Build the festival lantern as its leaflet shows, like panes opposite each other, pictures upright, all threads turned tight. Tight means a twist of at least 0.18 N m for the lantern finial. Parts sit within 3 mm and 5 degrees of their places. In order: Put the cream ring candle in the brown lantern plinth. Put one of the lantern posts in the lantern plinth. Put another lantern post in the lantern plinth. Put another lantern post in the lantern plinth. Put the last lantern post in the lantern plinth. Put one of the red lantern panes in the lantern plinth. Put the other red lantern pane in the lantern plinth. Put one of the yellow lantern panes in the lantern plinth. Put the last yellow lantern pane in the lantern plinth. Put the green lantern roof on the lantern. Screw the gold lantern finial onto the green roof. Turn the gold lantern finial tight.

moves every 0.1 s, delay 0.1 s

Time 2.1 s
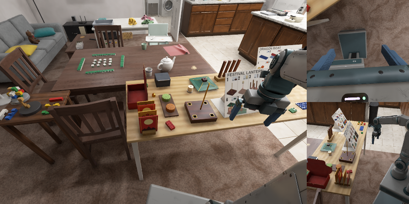C543 R586603331501600500598500478110e543520258

hold
B501500498
B502500493
B505500485
B508500476
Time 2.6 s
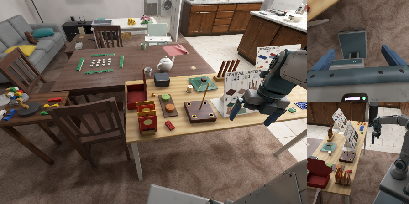C543 R586603331501600500598500478110e543520259

R501500500 B511500468
B513500461
B515499455
B517499448
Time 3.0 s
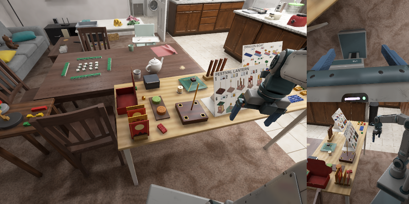C543 R587603331501600500598499478110e543520258

B519499442
B521499437
R501500500 B523498432
B525498427
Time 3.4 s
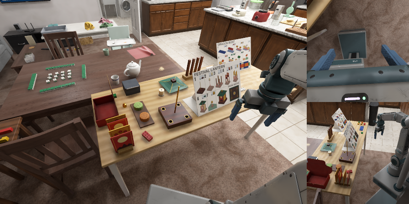C543 R587602331501600500598499478110e543520258

B527498423
B528498421
B528498417
B528498414
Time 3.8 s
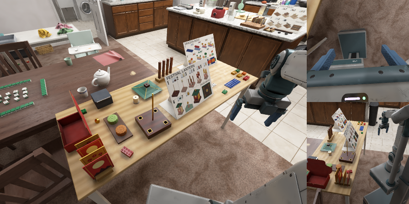C543 R587603331501600500597500478110e543520257

B529497412
B530497411
B530497412
B530497415
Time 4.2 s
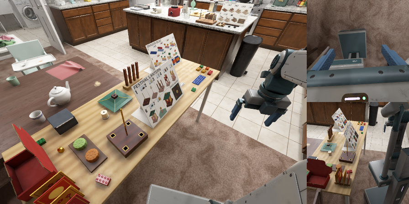C543 R587603331501600500598500478110e543520258

B529497415
B529497417
B528498419
B527498423
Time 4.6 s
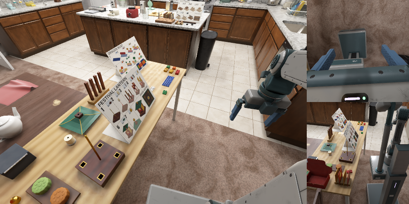C543 R587603331501600500598500478110e543520258

B525498426
B524498429
B522498435
B520498441
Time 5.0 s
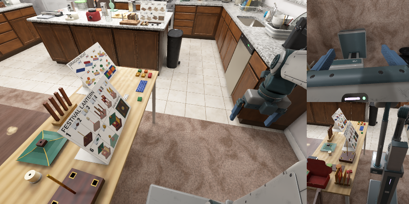C543 R587603331500600500598500478110e543520258

B518498447
B516498453
B514499460
R499500500 B511499467
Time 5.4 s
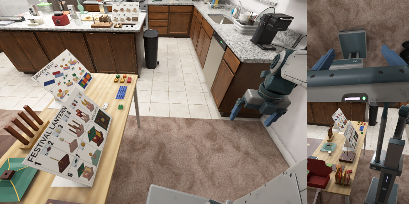C543 R587603331500600500598500478110e543520258

B509499473
B506499479
B504499487
B501499496
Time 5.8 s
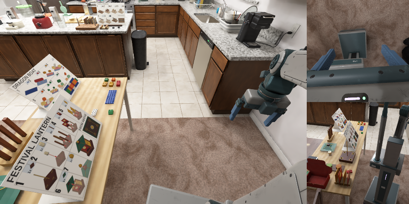C543 R586603331500600500598500478110e543520258

B501499502
B502499509
B505499516
B507499524
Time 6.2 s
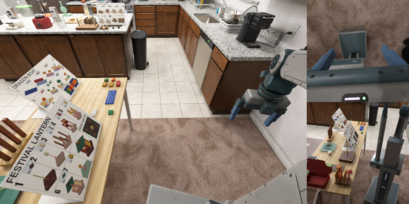C543 R586603331501600500598500478110e543520258

R499500501 B509499531
B511499538
B513500544
B515500550
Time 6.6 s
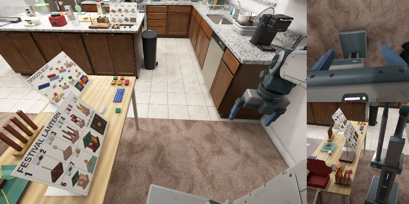C543 R586603331501600500598500478110e543520259

B516500556
R499500500 B518500562
B519501569
B521501575
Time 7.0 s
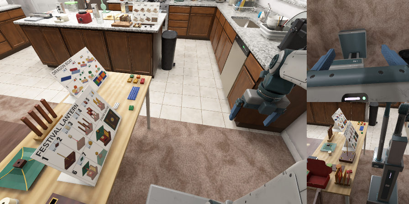C543 R586603331501600500598500478110e543520258

B522501579
B524501582
B525502587
B526502591
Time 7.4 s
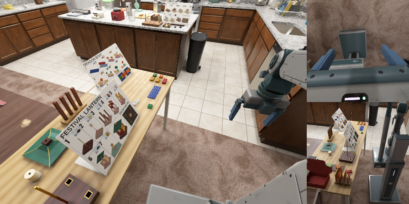C543 R586603331501600500598500478110e543520258

B527503594
B528503595
B528503597
B528503597
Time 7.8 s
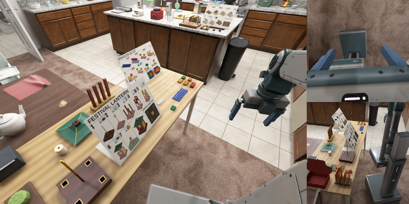C543 R586603331501600500598500478110e543520258

B529504598
B529504598
R499500501 B529504596
B528504593
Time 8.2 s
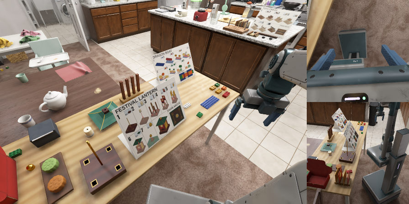C543 R586603331501600500598500478110e543520258

B528504592
B528504589
B528504586
B527503582
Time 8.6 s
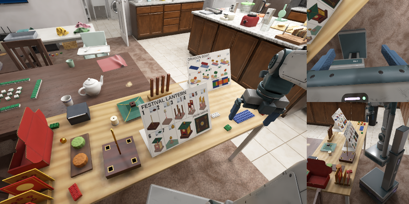C543 R586603331501600500598500478110e543520258

B525503579
B524503575
R501500499 B523503573
B522503568
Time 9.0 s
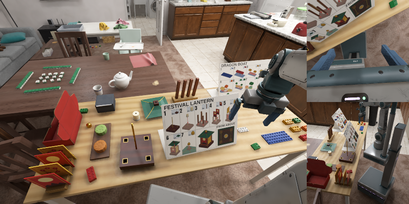C543 R586603331501600500598500478110e543520258

B521503564
B520503560
B518502555
B516502550
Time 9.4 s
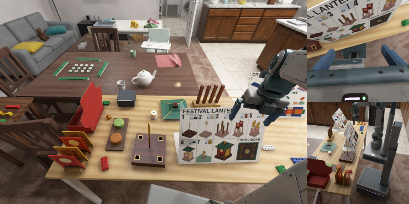C543 R586603331501600500598500478110e543520258

B514502545
B513502541
B511502535
B509502530
